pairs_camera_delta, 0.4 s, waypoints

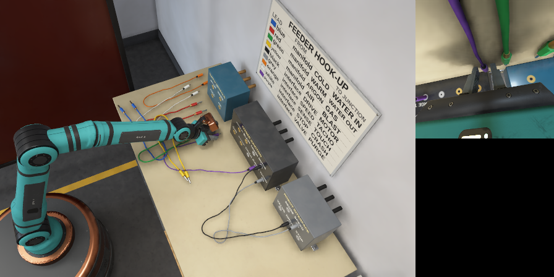R 29 -16 1585, 69 10 72, -39 -79 48, 26. Camera 1352, 3 -53 -85

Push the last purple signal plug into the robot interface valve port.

position x=+0 y=-1 z=+0 grip=-26
